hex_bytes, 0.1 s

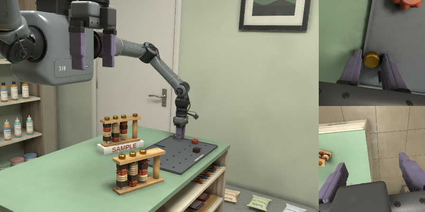R -139 48 674, 0 100 0, -43 0 -90, 94. L 145 539 1745, 0 100 0, -50 0 -87, 36. Base. Camera 563, 1 20 98, 100 -4 0

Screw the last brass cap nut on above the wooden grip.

800800800800800800000800800800800800800FF4800800800
